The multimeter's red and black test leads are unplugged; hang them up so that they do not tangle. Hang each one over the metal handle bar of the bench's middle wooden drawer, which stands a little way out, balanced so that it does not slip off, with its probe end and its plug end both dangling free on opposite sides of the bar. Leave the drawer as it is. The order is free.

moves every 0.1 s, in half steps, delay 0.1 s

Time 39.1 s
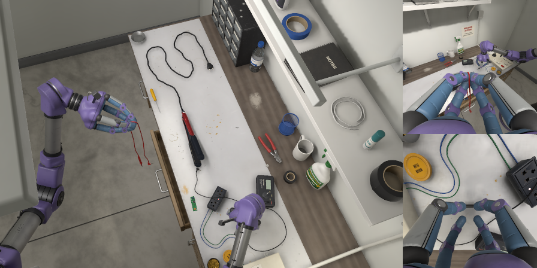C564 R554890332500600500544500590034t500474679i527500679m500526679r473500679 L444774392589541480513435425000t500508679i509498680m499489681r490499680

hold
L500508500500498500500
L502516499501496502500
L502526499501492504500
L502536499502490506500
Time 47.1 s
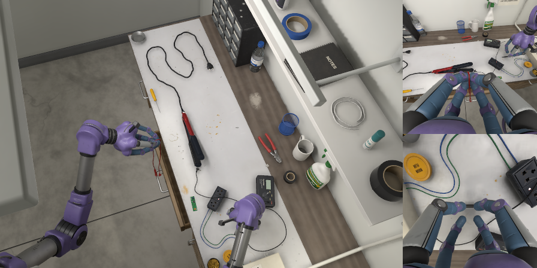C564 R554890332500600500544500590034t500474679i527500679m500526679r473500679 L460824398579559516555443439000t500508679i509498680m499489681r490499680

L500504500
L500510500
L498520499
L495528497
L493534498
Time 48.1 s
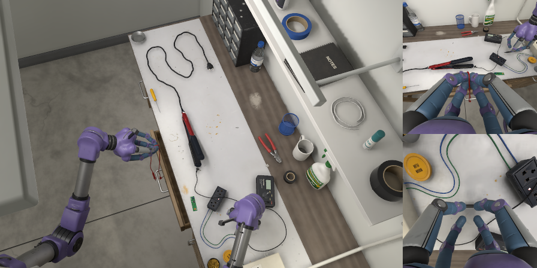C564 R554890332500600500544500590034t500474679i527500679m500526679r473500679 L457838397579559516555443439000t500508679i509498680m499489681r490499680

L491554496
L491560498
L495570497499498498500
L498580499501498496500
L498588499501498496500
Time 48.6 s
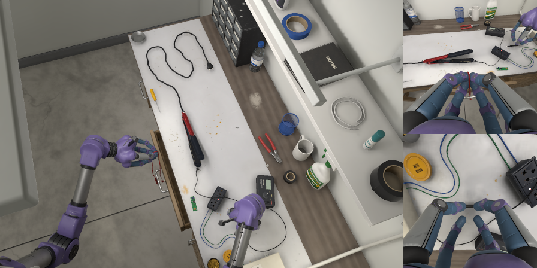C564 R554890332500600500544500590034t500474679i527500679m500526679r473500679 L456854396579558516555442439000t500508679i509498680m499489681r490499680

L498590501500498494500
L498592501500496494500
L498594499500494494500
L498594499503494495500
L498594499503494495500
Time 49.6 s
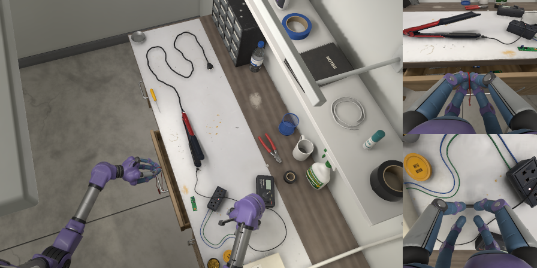C564 R554890332500600500544500590034t500474679i527500679m500526679r473500679 L455903396583550525554439443000t500508679i509498680m499489681r490499680

L499566498
L500552500
L500542500
L498528501
L500518500
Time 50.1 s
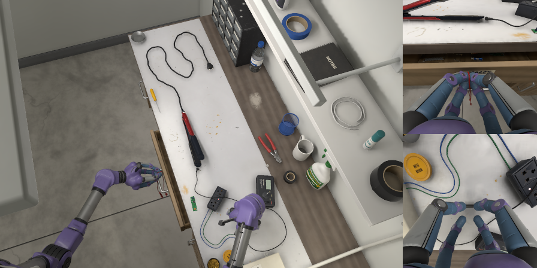C564 R554890332500600500544500590034t500474679i527500679m500526679r473500679 L455918396583550526555439443000t500508679i509498680m499489681r490499680

hold
hold
hold
hold
hold
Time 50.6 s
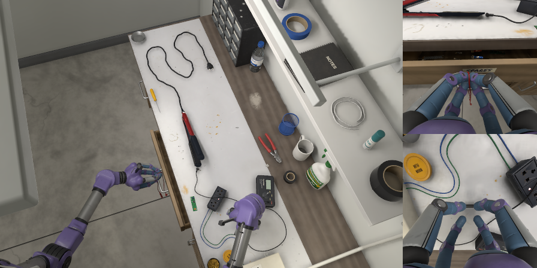C564 R554890332500600500544500590034t500474679i527500679m500526679r473500679 L455919396582550526555439443000t500508679i509498680m499489681r490499680

hold
hold
hold
hold
Lt500488492i482502487m501521486r520501487
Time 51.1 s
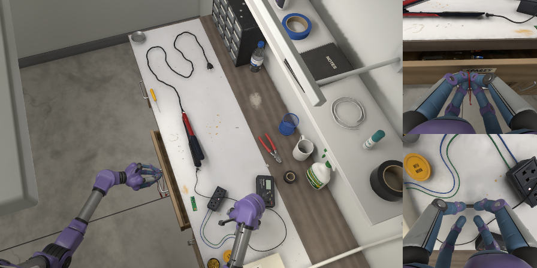C564 R554890332500600500544500590034t500474679i527500679m500526679r473500679 L455919396582550526555439443000t500508679i509498680m499489681r490499680

Lt500501496i497502494m501506493r505501494
Lt500515500i513502498m501489497r489501498
Lt500514499i517501500m501484499r484500499
Lt500514501
Li511500502
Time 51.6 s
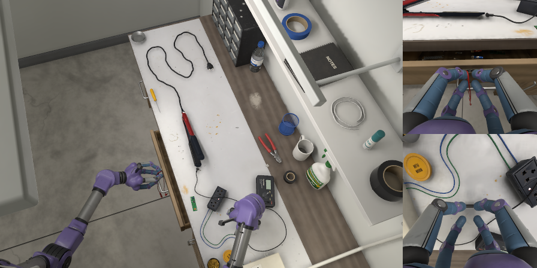C564 R554890332500600500544500590034t500474679i527500679m500526679r473500679 L455919396582550526555439443023t500522678i521500677m500479678r479500678

Li507500502
Li506500501
L498500501
L496498499i505501501
L493494498i504501502
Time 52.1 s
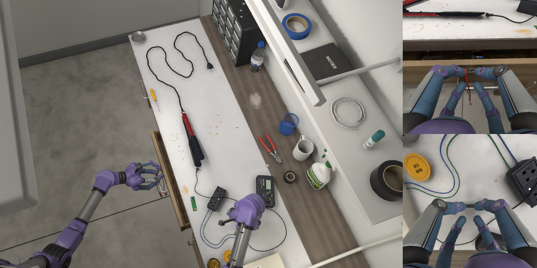C564 R554890332500600500544500590034t500474679i527500679m500526679r473500679 L455919396582550526555439443034t500527679i528499678m500473679r473500678

L491490498i502501502
L486488495
L482484494i499500500
L477476491i497500499
L473468491i496500499
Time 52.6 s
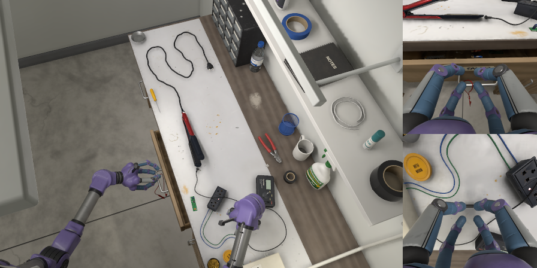C564 R554890332500600500544500590034t500474679i527500679m500526679r473500679 L451915395582550526555439443034t500527679i530500680m500473679r473500678

L466464488
L462460489
L459458486
L457452484
L453446485
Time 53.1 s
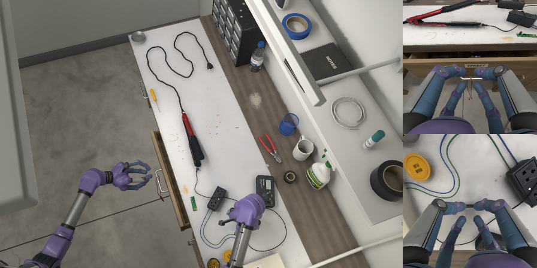C564 R554890332500600500544500590034t500474679i527500679m500526679r473500679 L441905392582551527556439443034t500527679i527500679m500473679r473500678

L450444484
L451446486
L455450487
L466460488
L478472493
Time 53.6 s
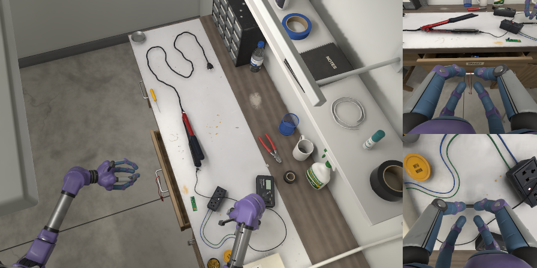C564 R554890332500600500544500590034t500474679i527500679m500526679r473500679 L428891388582551526556439443034t500527679i527500679m500473679r473500678

L489486497
hold
hold
hold
L500500500
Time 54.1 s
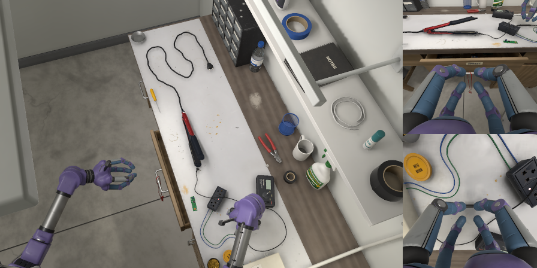C564 R554890332500600500544500590034t500474679i527500679m500526679r473500679 L426888387582550526555439443034t500527679i527500679m500473679r473500678

hold
hold
hold
hold
hold
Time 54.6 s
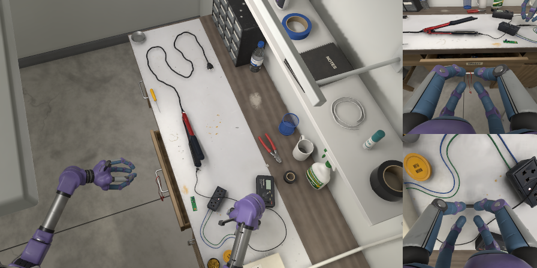C564 R554890332500600500544500590034t500474679i527500679m500526679r473500679 L426888387582550526555439443034t500527679i527500679m500473679r473500678

hold
hold
hold
R500506500
R500510500
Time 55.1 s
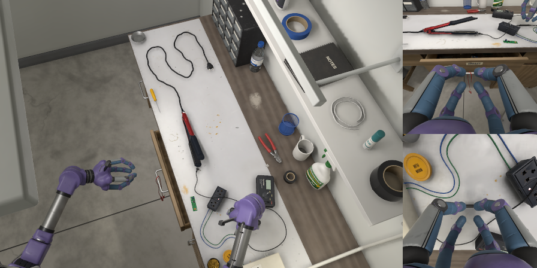C564 R554890332500600500544500590034t500474679i527500679m500526679r473500679 L426888387582550526555439443034t500527679i527500679m500473679r473500678

R500518500
R500522500
R500524500
R500522500
R500518500
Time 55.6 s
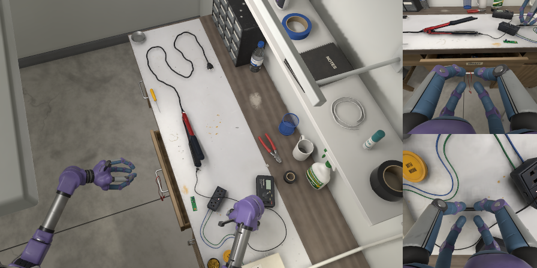C564 R554896332500600500544500590034t500474679i527500679m500526679r473500679 L426888387582550526555439443034t500527679i527500679m500473679r473500678

R500514500
R500508500
R500504500
hold
hold
hold
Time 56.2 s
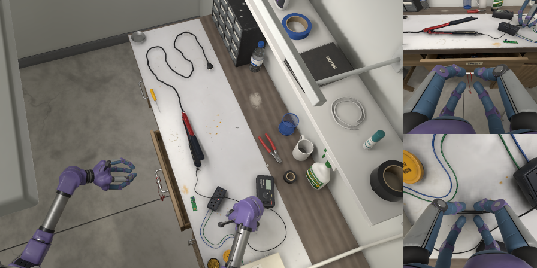C564 R554898332500600500544500590034t500474679i527500679m500526679r473500679 L426888387582550526555439443034t500527679i527500679m500473679r473500678

Rt500505500i495500500m500494500r505500500 Lt500512500i512500500m500488500r487500500
Lt500523500i523500500m500477500r477500500
Rt500505500i495500500m500494500r505500500 L498500501t500520500
Rt500505500i495500500m500494500r506500500
Rt500505500i495500500m500494500r506500500
Rt500505500i495500500m500494500r506500500
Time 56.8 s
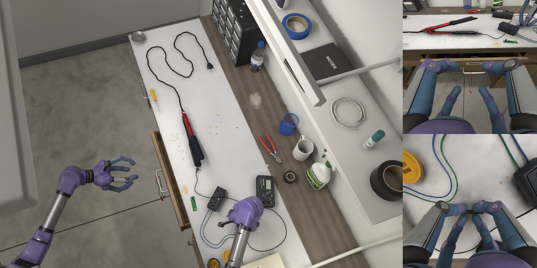C564 R554898332500600500544500590021t500480679i521500679m500520680r478500679 L426888387582550526555439443077t500549679i548500679m500452679r452500678

Rt500505500i494500500m500493499r506500499
Rt500505500i494500500m500493499r506500500
Rt500500499i497500500m500498499r506500500
Rt500504497i494501496m500493496r504500497
Rt500507496i491501494m500490494r507499494
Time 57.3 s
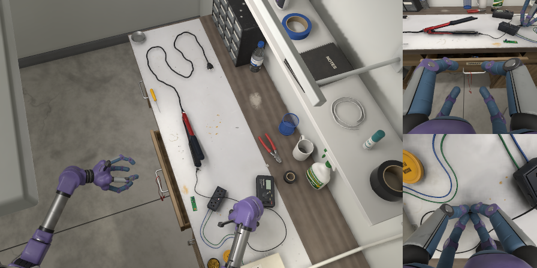C564 R554898332500600500544500590011t500485680i516499680m500514680r485500680 L426888387582550526555439443080t500550679i550500679m500450679r450500678

hold
R500494500t500505498m501492496 L502498499
R500482500i493501496m502491495r508499496 L502494501
R499462502t500506497i492502495m502490494r509499495 L505486503499502498500
R495444505i491502495m502489494r511499495 L507480504499506496500
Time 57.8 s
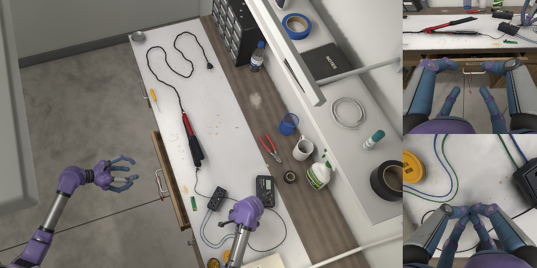C564 R554897331500600500544500590006t500487678i513499678m499512679r486501678 L426887387582550526555439443080t500550679i550500679m500450679r450500678

R488430518507500502500t500507496i489502494m502488493r512499494 L510472508499506496500
R475426538518502506500t500508496i488502494m502487493r513498493 L513464509501508496500
R464424553522504507500t500509495i487502493m502485492r513498492 L517456510501510496500
R461422556525504508500i486502492m502484491r514498491 L518452512501512496500
R462420553525504508500t500510494i485503491m502483490r515498490 L520444513500512494500
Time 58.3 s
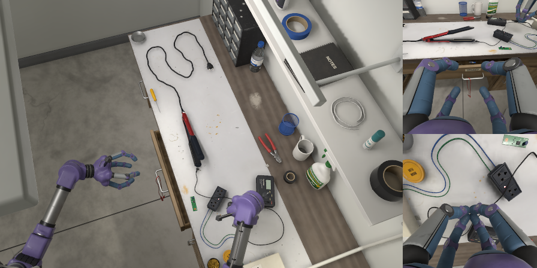C564 R549879339498599511545491589005t500488678i513499678m499512679r487501678 L430879389586547521549437440080t500550679i550500679m500450679r450500678

R463418549525504508500t500511493i484503490m502482489r517498489 L520440513500512494500
R463416549525504508500i483503490m502481488r518497489 L520442513500512494500
R466416546523502510500t500512493i482503489m502480487r519497488 L520442513500512494500
R468414543523502510500 L520442513500512494500
R470412543523504510500 L520442513500512494500
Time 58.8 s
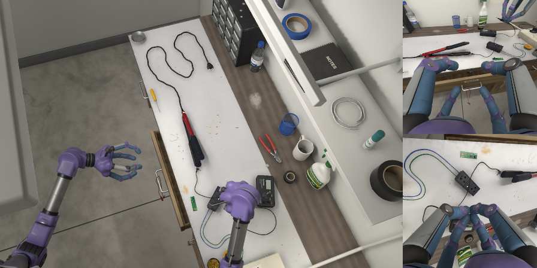C564 R539856353491594533550475583005t500488678i512498678m499512679r488501678 L435863392590542511539435435080t500550679i550500679m500450679r450500678

R469410541523504509500 L522442513500512494500
R471410539523504509500i483505489m503480488 L522442513502512493500
R472408536523504510500 L522440513502512493500
R476406535523504510500 L520440513500512494500
R476406535523504510500 L520442513500512494500
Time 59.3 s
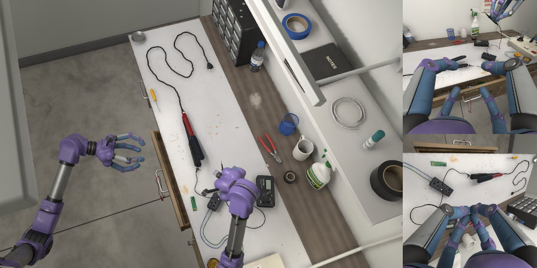C564 R530832365486584552555463575005t500488678i512498678m499512679r488501678 L441847395593537502527434430080t500550679i550500679m500450679r450500678

R476406533521504511500 L520442513501512496500
R476406529521504511500m504480487r519496488 L520442513501512496500
R478404528521504511500 L522442515502512493500
R480404528521504511500 L522442513502510493500
R480402528521504511500 L520442513501510496500
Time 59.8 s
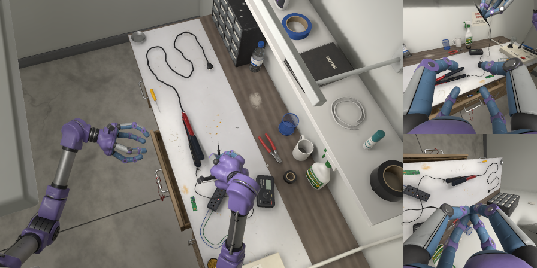C564 R524806374481571568562455564004t500488678i512498678m499511679r488501678 L446832398594532491516434427080t500550679i550500679m500450679r450500678

R482402525521504511500t499512493i483506489r519495488 L520442513501510496500
R482402525521504511500 L520442513500510494500
R483402523522504513500 L522442513501510496500
R483402521520502513500 L522442513501510496500
R485402521520502513500 L522442513501510496500
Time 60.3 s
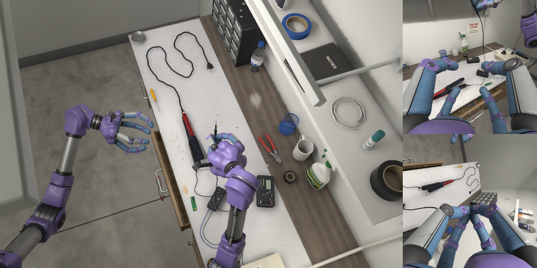C564 R519779381477554581569451553004t500488678i512498678m499511679r488501678 L452816402594528482506434425080t500550679i550500679m500450679r450500678

R487400520520504513500t499511493i483507489r519494487 L520442513501510496500
R489402520520504513500 L520440513503510495500
R486400518520504513500 L522440513501510496500
R486400518520504513500 L522442513501508496500
R488400516520502513500 L520442513501508496500
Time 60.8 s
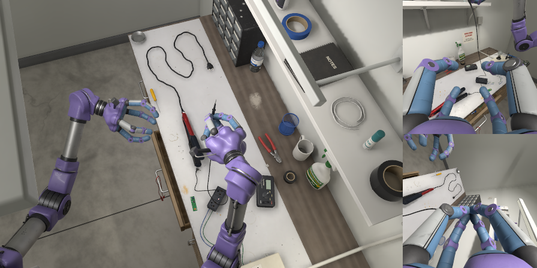C564 R515751387474537589577452542005t500488678i512498678m499511679r488501678 L458800405593524473495435425080t500550679i550500679m500450679r450500678

R489400515520502513500 L520442511501508498500
R491398515520504513500t499511493i483508489m505480487 L521440511501508498500
R491398513518504514500 L521440511499506498500
R490398511518502514500 L520442511499506498500
R490400511518502514500t499511494i483509489r519493487 L520442511499506498500
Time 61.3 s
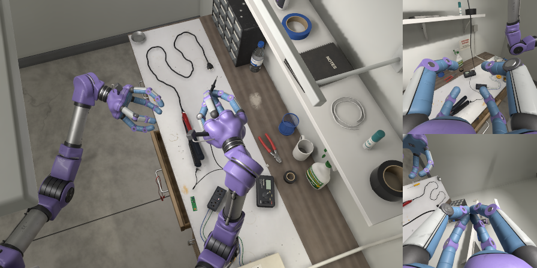C564 R512723391472518594584456533005t500488677i512498678m499511679r488501678 L463784408592522466488435425080t500550679i550500679m500450679r450500678

R492400510518504514500 L521440509501506498500
R494398508518504514500 L521440509499506498500
R495398505518504514500 L519440508499504498500
R495398503518504514500 L519440508499504498500
R496398501518504514500t499511494m506480487 L517442508
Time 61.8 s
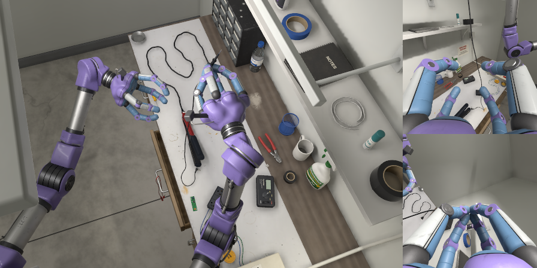C564 R510695394473500596589463525005t500488678i512499678m499511679r488501678 L469768410590520460482435426080t500550679i550500679m500450679r450500678

R499398498518504514500t499511494 L516444506498502501500
R501398496518504514500t499511494i483510489 L513452503
R500406494518504514500t499511494 L511458501498500499500
R502416493516504512500t499511494 L509466502
R503434495513504509500t499511494m507480487r520492487 L507474502500500500500
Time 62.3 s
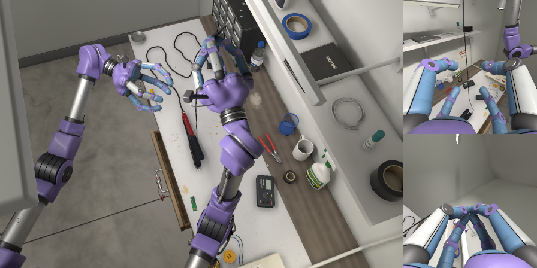C564 R510667393477482596594471517005t500488678i512499678m499512679r488501678 L472754411589518458480434428080t500550679i550500679m500450679r450500678

R502454493510504506500t499511493 L504484501
R503476495505502505500t499511493 L502490501
R501490498t498511493
Rt498511494
Rt498511494
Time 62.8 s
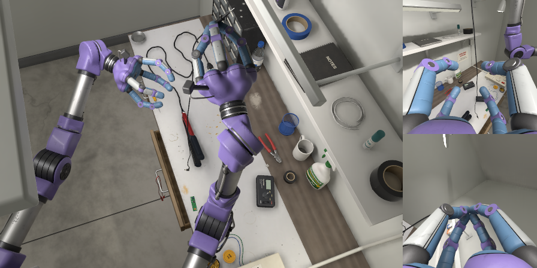C564 R511656392480475595596475513004t500488678i512499678m499512679r488501678 L474750412589518458479434428080t500550679i550500679m500450679r450500678

Rt498511494
Rt498511494i483511489
Rt498511494m508480487
Rt498511493
Rt498511493
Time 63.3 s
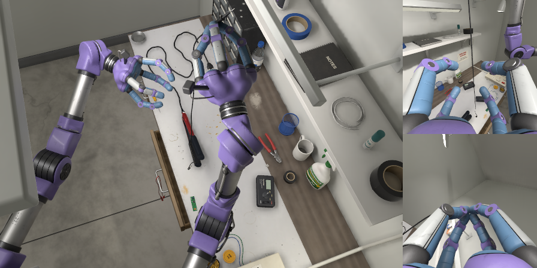C564 R511656392480474595596475513004t500488678i513499678m499512679r487501678 L474750412589518458480434428080t500550679i550500679m500450679r450500678

Rt498511493r520492486
Rt498511494
Rt498511494
Rt498511494
Rt498511494
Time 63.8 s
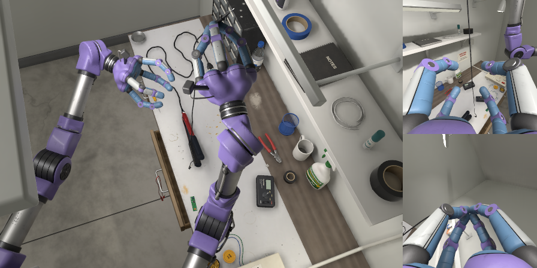C564 R511656392480474595596475513004t500488678i513499678m499512679r488501678 L474750412589518458480434428080t500550679i550500679m500450679r450500678

Rt498511494r520491486
Rt498511494
Rt498511494m509480487
Rt498511494
Rt498511494
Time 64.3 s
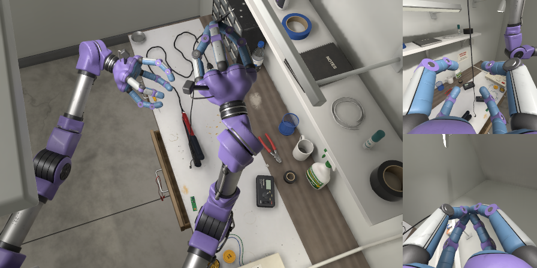C564 R511656392480474595596475513004t500488678i513499678m499512679r487501678 L474750412589518458480434428080t500550679i550500679m500450679r450500678

Rt498511494
Rt498511493
Rt498511493i482511488
Rt498510494
Rt498510494
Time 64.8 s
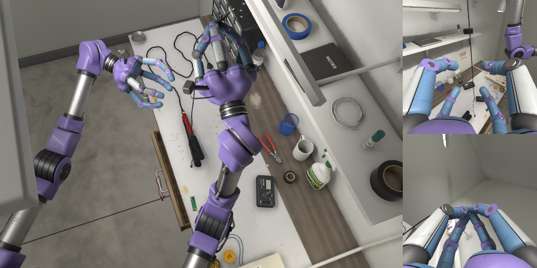C564 R511656392480474595596475513004t500488678i513499678m499512679r487501678 L474750412589518458480434428080t500550679i550500679m500450679r450500678

Rt498510494
Rt498510494
Rt498511494m510480487
Rt498510494
Rt498510494
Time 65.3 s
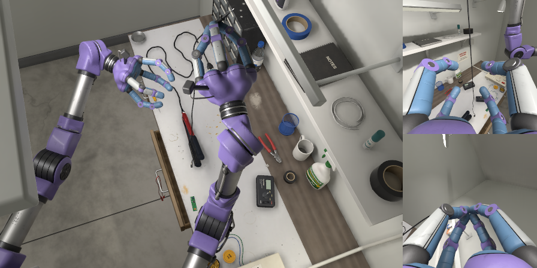C564 R511656392480474595596475513004t500488678i513499678m499512679r487501678 L474750412589518458480434428080t500550679i550500679m500450679r450500678

Rt498510494
Rt498510494
Rt498510494r521490486
Rt498510494
Rt500512493i481501488m501480487r518499488
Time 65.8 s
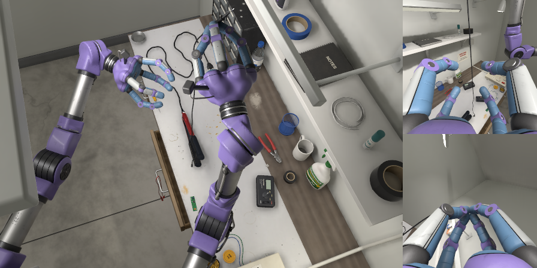C564 R511656392480474595596475513005t500488678i513499678m499512679r488501678 L474750412589518458480434428080t500550679i550500679m500450679r450500678

hold
hold
hold
hold
hold
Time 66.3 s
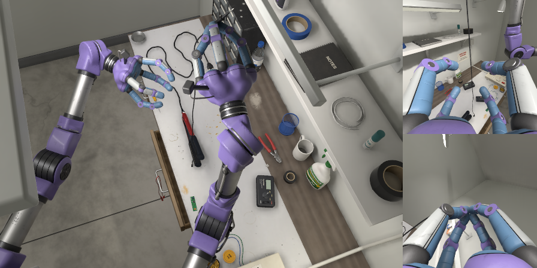C564 R511656392480474595596475513004t500488678i512498678m499511678r487501678 L474750412589518458480434428080t500550679i550500679m500450679r450500678

hold
hold
Ri482503488r519498488
hold
hold
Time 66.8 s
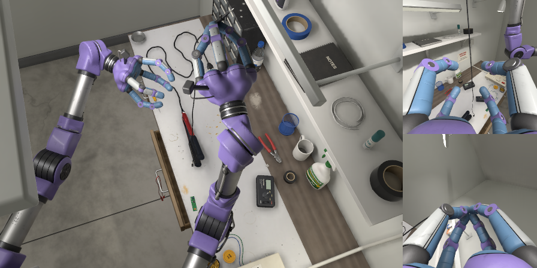C564 R511656392480474595596475513004t500488678i512498678m499511678r487501678 L474750412589518458480434428080t500550679i550500679m500450679r450500678

hold
hold
hold
hold
Ri482504488m502480487r519497488
Lt500497500i496500500m500503500r503500500
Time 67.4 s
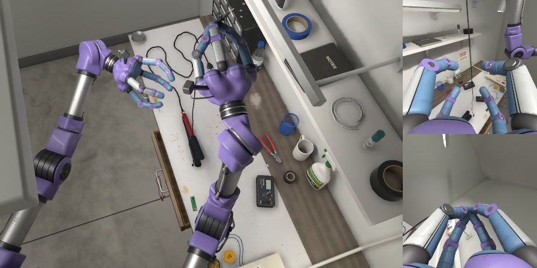C564 R511656392480474595596475513004t500488678i512498678m499511678r487501678 L474750412589518458480434428080t500550679i550500679m500450679r450500678

L505502497498500501500t500495500m500504500r504500500
L515504494t500495499i492500498m500507498r507500499
L529508486498502501500t500495500i494500500m500505500r504500500
L542510479t500496500i495500500m500504500r504500500
L556514471498502501500t500496501i497500501m500503501r503500501
Ri482505489 L568518468498502501500t500496500i497500500m500504500r504500500
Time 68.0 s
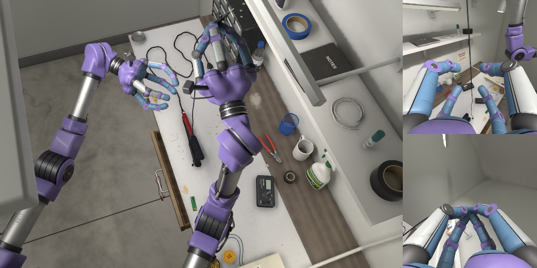C564 R511656392480474595596475513004t500488678i512498678m498511678r487501678 L479751409588518457479433429066t500543679i542500679m500457678r457500678

L573518464498504501500t500499500m500501500r501500500
L571516463496504501500t500493498i490500497m500509497r509500497
L564512467t500499500i498500500m500502500r502500500
L555512471498500501500t500494498i492500497m500508498r508500498
L540508479t500503501i504500502m500498502r498500502
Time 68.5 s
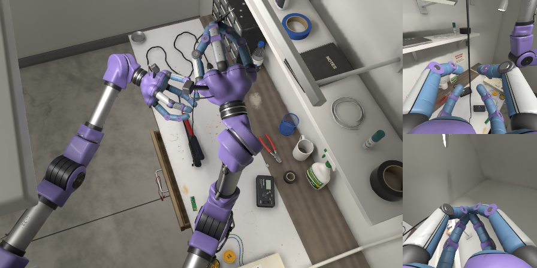C564 R511656392480474595596475513004t500488678i512498678m498511678r487501678 L497756399587518454478431431053t500536678i535500678m500464677r464500677

L526506487500500500500i504500501
Ri483506489m503480488r519496488 L513502495
hold
Lm500499500r499500500
L498500501
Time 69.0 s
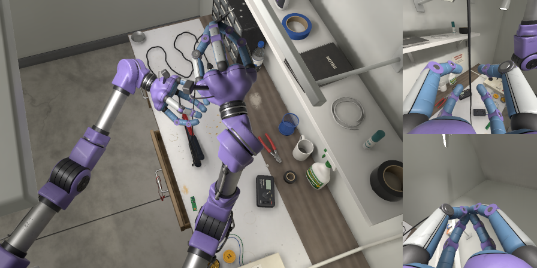C564 R511656392480474595596475513004t500488678i512498678m498511679r487501678 L504757396587517454477431432057t500539679i538500679m500462679r462500679

hold
hold
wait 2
Lt500495500i495500500m500505500r505500500
hold
Lt500495500m500505500r505500500
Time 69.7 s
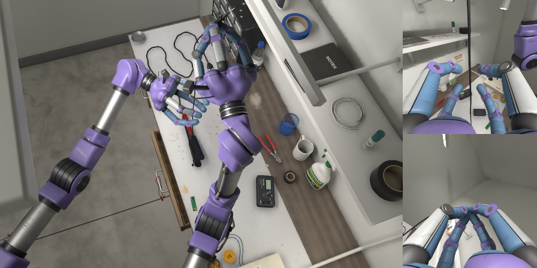C564 R511656392480474595596475513004t500488678i512498678m498511679r487501678 L504757396587518454477431432053t500536679i537500679m500464679r463500679

Rt499512493i482507488m504480487r519495487 Lt500495500i495500500m500506500r506500500
Lt500495500i495500500m500505500r506500500
Lt500495500i495500500m500506500r506500500
Ri482501488m502480487r519499488 Lt500495500i495500500m500506500r506500500
Lt500495500i495500500m500506500r506500500
